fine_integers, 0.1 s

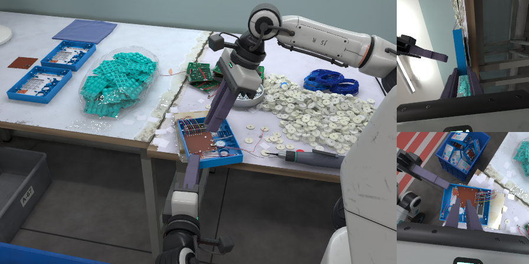R 349 -501 94, 35 15 -93, 41 -91 1, 16. L 374 -421 29, 9 -100 -1, 0 1 -100, 24. Camera 253 176 625, 14 -76 -63, -98 -20 1
34901,-50109,9399,-29459,-6395,-5812,1575,37382,-42069,2933,-989,21895,-21682,2354

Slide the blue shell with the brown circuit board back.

33804,-45899,8865,-29798,-6476,-4682,1028,37362,-42032,2999,-1002,21841,-21744,1389
